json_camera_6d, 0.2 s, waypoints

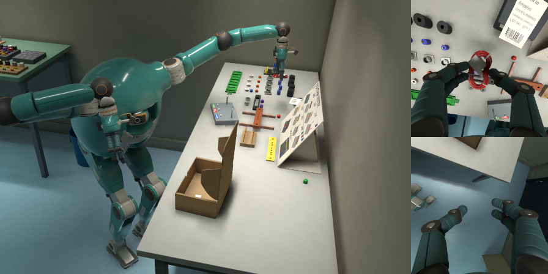R -287 67 1275, 19 94 27, 10 25 -96, 44, tips 0 -31 145, 12 30 147, -12 30 147. L 392 -326 1976, 6 84 53, -6 54 -84, 35, tips 0 25 145, 12 -26 146, -12 -29 146. Base. Camera 943, 3 -85 -53
{"right": {"position": [-0.287, 0.067, 1.275], "rotation": [0.976, -0.213, 0.049, 0.102, 0.249, -0.963], "gripper": 0.044, "thumb": [0.000, -0.031, 0.145], "index": [0.012, 0.030, 0.147], "middle": [-0.012, 0.030, 0.147]}, "left": {"position": [0.392, -0.326, 1.976], "rotation": [0.996, -0.022, -0.083, -0.058, 0.536, -0.842], "gripper": 0.035, "thumb": [0.000, 0.025, 0.145], "index": [0.012, -0.026, 0.146], "middle": [-0.012, -0.029, 0.146]}, "base": [0.000, 0.000, 0.000]}

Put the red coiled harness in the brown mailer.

{"right": {"position": [-0.287, 0.067, 1.275], "rotation": [0.976, -0.213, 0.049, 0.102, 0.249, -0.963], "gripper": 0.043, "thumb": [0.000, -0.031, 0.145], "index": [0.012, 0.030, 0.147], "middle": [-0.012, 0.030, 0.147]}, "left": {"position": [0.361, -0.308, 1.934], "rotation": [0.998, -0.059, -0.003, 0.029, 0.535, -0.844], "gripper": 0.034, "thumb": [0.000, 0.025, 0.146], "index": [0.012, -0.025, 0.146], "middle": [-0.012, -0.028, 0.147]}, "base": [0.000, 0.000, -0.001]}
